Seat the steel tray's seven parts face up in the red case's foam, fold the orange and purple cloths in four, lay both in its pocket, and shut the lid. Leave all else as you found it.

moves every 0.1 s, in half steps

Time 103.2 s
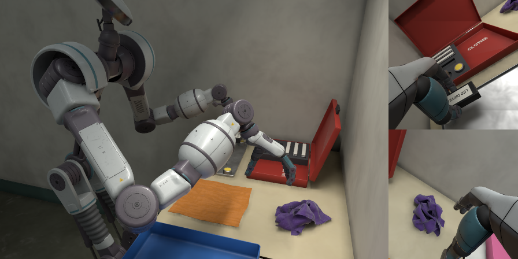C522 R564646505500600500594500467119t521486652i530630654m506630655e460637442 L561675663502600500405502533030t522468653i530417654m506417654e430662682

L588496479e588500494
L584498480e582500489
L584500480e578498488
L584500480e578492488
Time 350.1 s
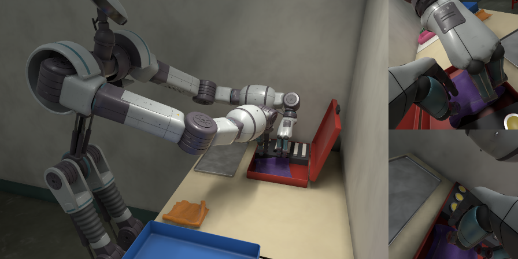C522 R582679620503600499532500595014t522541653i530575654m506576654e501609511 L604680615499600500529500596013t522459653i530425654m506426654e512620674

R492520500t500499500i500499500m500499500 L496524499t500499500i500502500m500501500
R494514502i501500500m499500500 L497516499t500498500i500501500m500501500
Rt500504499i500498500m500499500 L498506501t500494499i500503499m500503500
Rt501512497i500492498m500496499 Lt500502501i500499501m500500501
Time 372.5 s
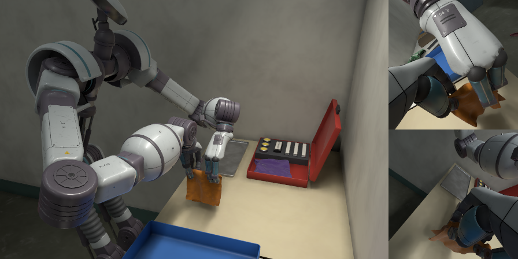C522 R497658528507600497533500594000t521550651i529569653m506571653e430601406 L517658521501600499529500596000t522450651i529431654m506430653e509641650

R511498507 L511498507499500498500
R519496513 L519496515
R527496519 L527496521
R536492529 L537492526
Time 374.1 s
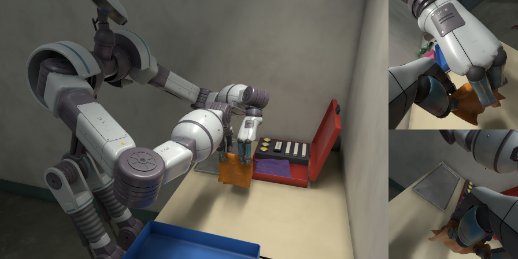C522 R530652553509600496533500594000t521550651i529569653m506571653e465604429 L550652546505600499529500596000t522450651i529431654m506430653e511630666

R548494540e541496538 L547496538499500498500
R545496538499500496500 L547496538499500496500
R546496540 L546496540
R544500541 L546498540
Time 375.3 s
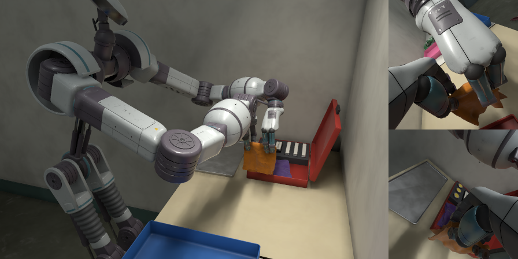C522 R559651577513599496533500595000t521550651i529569653m505571653e488602455 L579651570509600497530500595000t522450651i529431654m506430653e511622673

R546500540499500496500 L546498540499500498500
R544500541 L547500542
R545500543 L545500545499498498500
R545498543499500496500 L545498543
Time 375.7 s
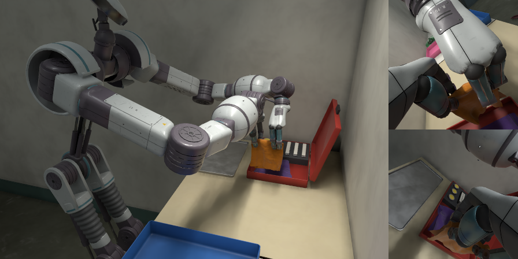C522 R568651585513599495533500595000t521550651i529569653m505571653e494602466 L588651578510599497529500596000t522450651i529431654m506430653e512620674

R543500543 L545500543501500496500
R543500543e522490552 L542502541
R543500543501500496500e523490554 L543500543
R543498543e521490554 L543498543499500498500
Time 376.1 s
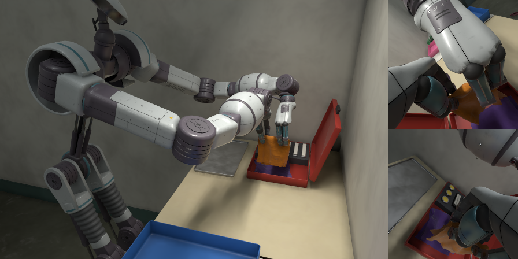C522 R577651594515599495533500595000t521550651i529569653m505571653e499600477 L597651587511599497530500596000t522450651i529431654m506430653e513618674

R541502544 L543500543
R541500544499500498500 L541500546499500498500
R540500546499500496500e522476556 L541500546499500496500
R540500546e524460556 L541500544
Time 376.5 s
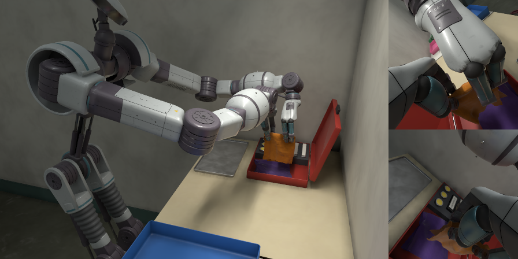C522 R586651603516598494532500595000t521550651i529569653m505571653e503598489 L606651596513599496530500595000t522450651i529431654m506430653e515616674

R541498546499500496500e520466557 L539500544
R540500548499500496500e514482565 L540500548501500497500
R539504553e510494572 L539504553501498496500
R541504558501500496500e507496582 L543504558
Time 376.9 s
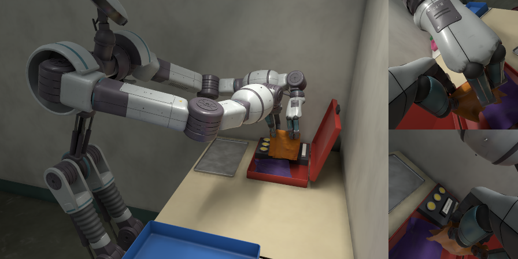C522 R594651613518598494532500595000t521550651i529569653m505571653e506593502 L614651606515599495529500596000t522450651i529431654m506430653e517614673

R542508562500500494500e503496589 L542508562501500496500
R540512561498500494500e501498590 L539514559501500496500
R538516553e498500587 L537516551501500496500
R530520537499500496500e496504568 L530522537
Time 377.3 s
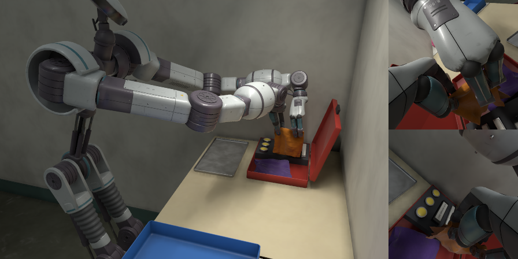C522 R602654624519598493532500595000t521550651i529569653m505571653e507593521 L622654617516599495529500596000t522450651i529431654m506430653e519611672

R526522521 L527520521
R517534501 L517536501
R508550487 L510550484
R504556474 L502556474
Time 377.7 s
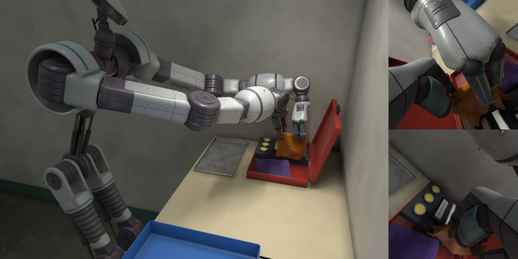C522 R605662624521598493532500595000t521550651i529569653m505571653e505596528 L625662617516599495530500596000t522450651i529431654m506430653e521612667

R500552466 L501550468
R494548460501500502500 L494546462500500500500
R489546457 L490542455501500502500
R488542455501500504500e495522456 L488542454
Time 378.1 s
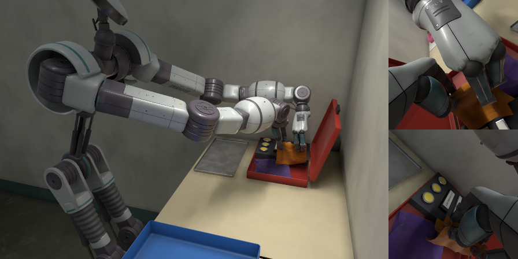C522 R604672616520598493532500595000t521550651i529569653m505571653e504602522 L624671609516599496529500596000t522450651i529431654m506430653e521616663

R486542456e494522454 L488542454501500504500e500516481
R488540454501500504500e493522456 L486542456501500504500e500514481
R484538457502500506500 L486538456501500504500
R486536454502500506500 L486538454499500504500
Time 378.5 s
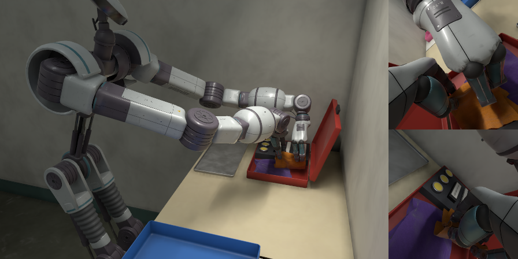C522 R601680607517598494532500595000t521550651i529569653m505571653e502606513 L621679600513599497530499596000t522450651i529431654m506430653e521620659

R484538455502500506500 L486538454500500506500
R486534454502500506500 L486538456502500506500
R486530456502500508500 L486534456502500506500
R488524462 L488528462501500504500
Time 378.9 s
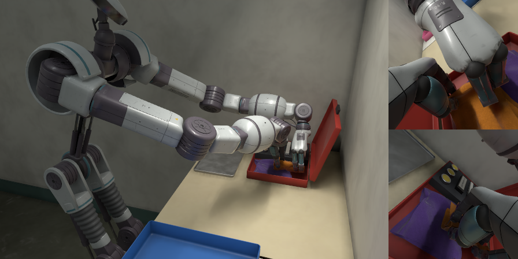C522 R598686598513599496532500595000t521550651i529569653m505571653e500612506 L618687591509600497529500596000t522450651i529431654m506430653e521623653

R492518467501500504500 L490520468501500504500
R493512479501500504500 L493512477
R496508487 L496506487501500502500
R496504495
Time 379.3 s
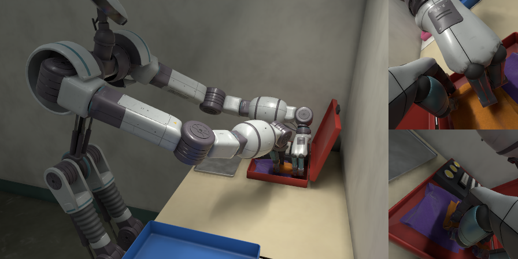C522 R597689594511599496532500595000t521550651i529569653m505571653e499614502 L617689587507600498529500596000t522450651i529431654m506430653e522625650

L499502498
hold
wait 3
R499500498t502510497i500493498 Lt501490497i500509497
Rt501502499i500498499m501500500 L499500498t501498499i500503498m500499500
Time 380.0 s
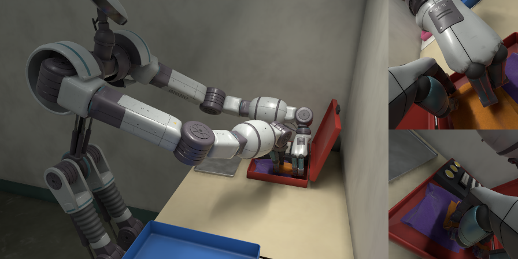C522 R596689594511599496532500595000t521550651i529569654m505571653e499614501 L617689587507600498529500596000t522450651i529431654m506430653e522625650

R498500494t500494501i500504500m500503501e503494489 L496500495501500502500t500506501i500497500m499496501
R496500493t500492502i500505501m500503502e502494485 L495500491t500507502i500496501
R496496487t500488502i500509501m500506501e498496482 L496496489t500511502i501492501m500494501
R496494487t500489501i500509501m500507501 L496492487t500511501i500491500m500492500
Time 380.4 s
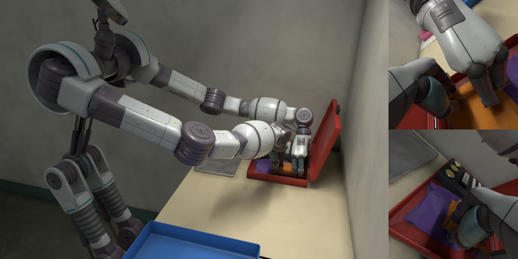C522 R596689592511599496532500595012t521542653i530575654m506575654e499613499 L616689585506600498529500596011t522457653i530426655m506426654e522625650

R498490486t500493500i500506500 L496490487t500507500i500493500m500494500
R496492489t500497500m500503500 L494492487
R496488489 L496490489i500499500
R496488489 L496488489
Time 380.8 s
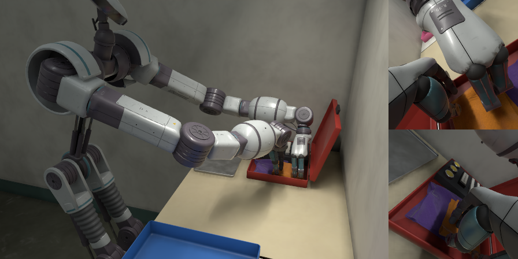C522 R595686590511599496532500595024t521535653i530580654m506580654e498613496 L615687583507600498529500596024t522464653i530420655m506420654e522625650

R496488487 L496488489
R496488489t500502500i500499500m500498500 L497486490t500499500i500501500m500501500
R497486490m500499500 L497486490t500498500m500500501
R497486490t501508498i500496499m500498499 L497486490t500493499i500504499m500501500
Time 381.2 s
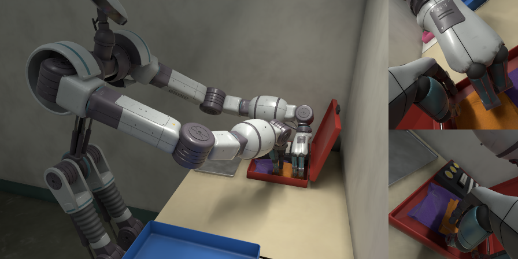C522 R594684588511599496532500595022t521537653i530580654m506579654e498612492 L614684581507600498529500596022t522463653i530420654m506420654e522625650

R497486490t500501500i500498500m500499500 L497486490t500499500i500501500m500501500
R498486492t500504500i500498500m500499500 L498484492t500497499i500503499m500502499
R498484494t500497501i500501501m500500501 L498484494t500502501i500499501m500501500
R499484498t500502500i500498500m500497500 L499484498t500498501i500502501m500504501
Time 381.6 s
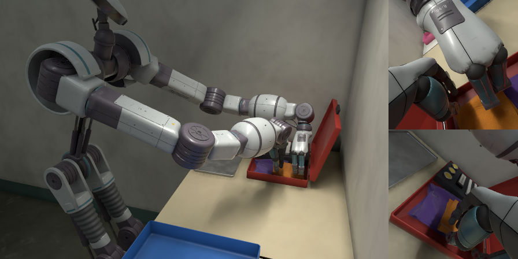C522 R594681586511599496532500595017t522540653i530578654m506578654e498611490 L614681579507600498529500596017t522460652i530423654m506422654e522624650

R501484502t500502500m500499500 L501486502i500502501m500504501
R500486506t501510498i500494499m500497499 L501486504t500497499i500502499m500501499
R502488506t500501500i500498500m500498500 L502488506t500489497i500508498m500504498
R502490506t500502500i500498500m500498500 L504488505t499500500i500501500m500501500e502490508
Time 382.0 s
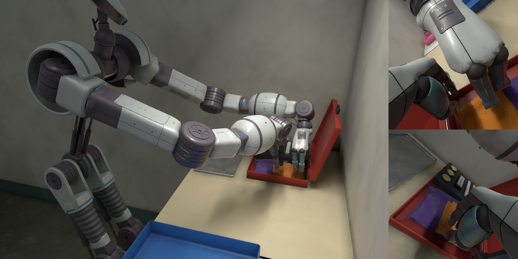C522 R594678587511599496532500595009t522545652i529574654m506575654e498610489 L614678579507600498529500596011t522456652i530426654m506425654e522624651

R501492504t500507498i500495498m500496499 L502492506
R501494504t500499500i501500500m499500500 L501496504
Rt499496501i500501501m500500501
hold
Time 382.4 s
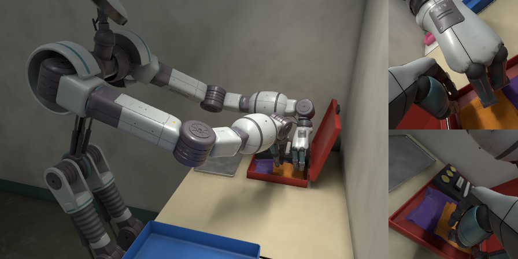C522 R594677587511599496532500595008t522545652i530573654m505574654e499609490 L614677580507600498529500596012t521458653i530426655m506426655e523622652

hold
hold
hold
R497494499500502500500 L500492500t501501500i500499500m500499500
R494486494 L498482501500498500500
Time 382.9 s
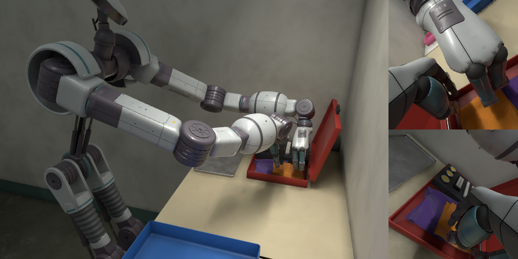C522 R594677587511599496533500594012t521542653i530574655m506574655e499609490 L614677580506600498529500596012t521458653i530425655m506426655e523622652

R488470487500506500500e500480466 L494466502499496503500
R481458479500508500500t500499500i500501500m500501500e498474454 L492456502499496503500t500502500i500499500m500498500
R472452469501512502500t500496500i500504500m500504500e494474439 L490450503501494502500t500505500i500495500m500495500
R463454461501514504500e487478433 L490450503501494502500t500505500
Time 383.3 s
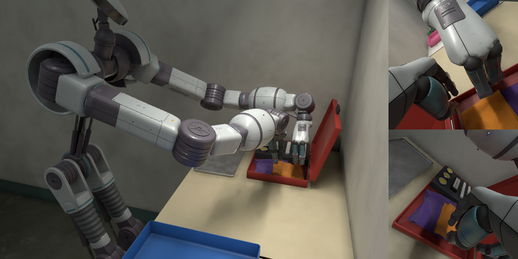C522 R590669584511599496538500593014t521541653i530575655m506575655e498604481 L613669581506600498526500596017t521461653i530424655m506423655e522620655

R459460454501516504500 L490456503499492504500
R456462453503518503500 L494458502499490504500
R454466447504520505500 L492464502499490504500
R451470444504522505500 L492468502499490503500
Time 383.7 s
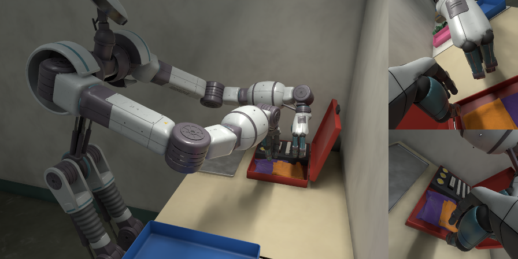C522 R581661574508600496549499587020t521538653i530578655m506578655e493602466 L611661581503600499520501598024t521464653i530420655m506420655e522619658

R449472438502522506500e466486423 L492468502497490503500
R445476438502524506500e461488422 L492472502497490503500
R444478434504526505500e455492422 L494476502497490503500
R443482430504526505500 L497480503499488503500
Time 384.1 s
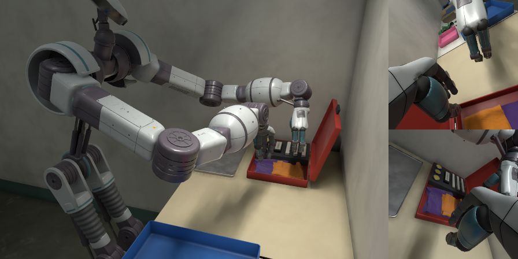C522 R570656562505600497563499577020t521538653i530578655m506578655e485600450 L610655582502600497513503599024t521464653i530420655m506420655e521618662

R441486426504526505500 L497482503497488503500
R441490426504526505500 L496486501497488503500
R448494434502524506500 L498494501497490503500
R458496446502520506500e455498451 L500496500498492501500
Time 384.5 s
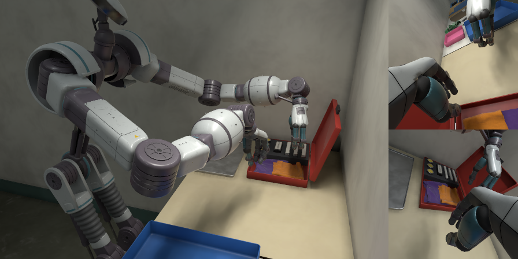C522 R558653547502600499576498565020t521538653i530578655m506578655e473601435 L609652582500600495505505600024t521464653i530420655m506420655e519618664

R470500463501514504500e469496468 L501500502498494501500
R482500476501510502500 L501500502498496501500
R493500490
hold
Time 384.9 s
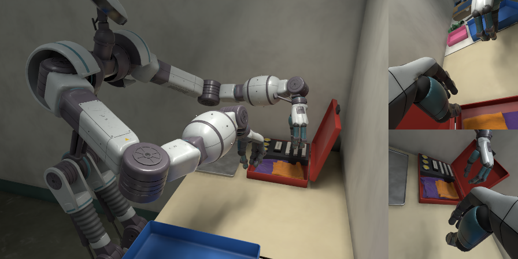C522 R554653541501600500581499558020t521538653i530578655m506578655e468601430 L609652582500600494502506600024t521464653i530420655m506420655e518619665

R500500500
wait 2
B499498500
B497493500
B494486500
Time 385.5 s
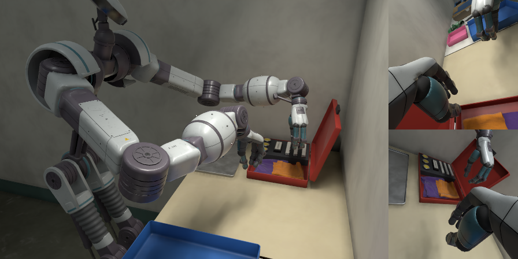C522 R553653541501600500581500559020t521538653i530578655m506578655e468601430 L609652582500600494502506600024t521464653i530420655m506420655e518619664

B491479500
B487473500
B485468500
B484465500
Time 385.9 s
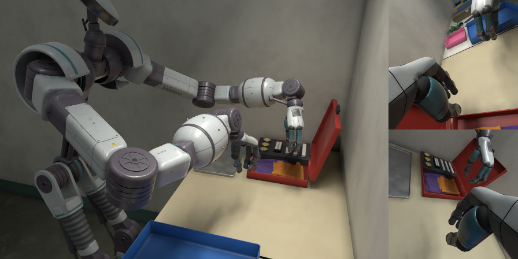C522 R545653533501600500581500559020t521538653i530578655m506578655e460601422 L601652573500600494502506600024t521464653i530420655m506420655e510619656

B484464500
B484465500
B485467500
B487472500
